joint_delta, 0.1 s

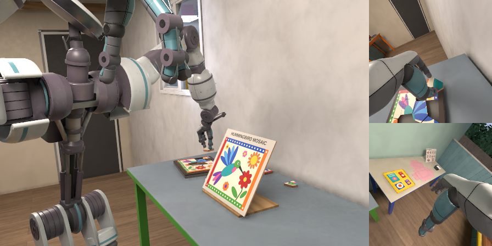R joints 107 54 -56 113 -107 102 -129, 648 -244 546, 0 0 -100, 100 0 0, 119, tips 21 -14 152, 30 130 154, 6 130 155. L joints 31 121 -108 97 89 -30 153, -158 924 93, 5 14 -99, 96 -27 1, 22, tips 21 -29 153, 23 -86 155, 9 -56 78. Torso joints 530. Base. Camera 970 -514 538, -66 73 -16, 75 66 -6

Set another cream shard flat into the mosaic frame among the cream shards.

R500501501500500499500500t500500500i500500500m500500500 L491517533561587420581485t502481495i503519495m500500500 B500500500
